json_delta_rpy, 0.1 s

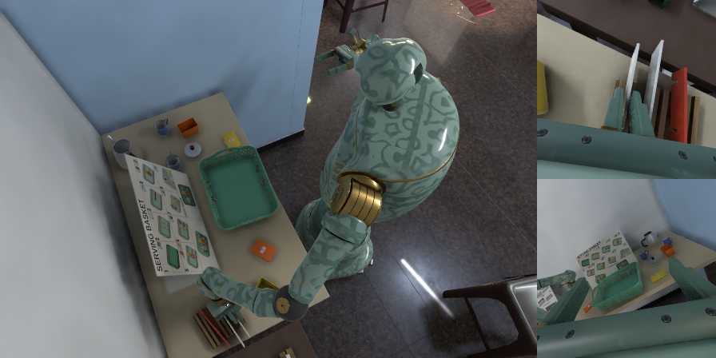R 270 -371 330, 73 68 -7, 62 -71 -34, 110. L 264 568 43, -47 30 -83, 53 85 1, 10. Base. Camera 134 611 1310, 15 -41 -90, -94 -35 0

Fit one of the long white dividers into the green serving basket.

{"left": {"grip": 0.00}}
